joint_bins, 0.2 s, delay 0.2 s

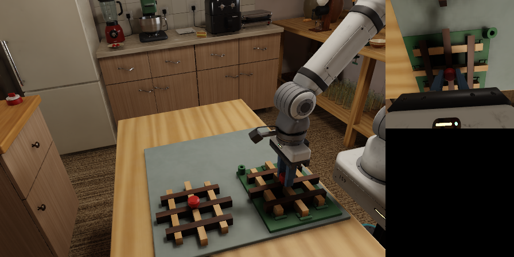R joints -5 7 128 0 45 5, 431 33 66, 0 0 -100, 0 -100 0, 29. Torso joints 401. Base. Camera 744 516 554, -14 -85 -51, -97 21 -9

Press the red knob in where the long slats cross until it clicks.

128 128 128 128 129 128 0 128 128 128 128
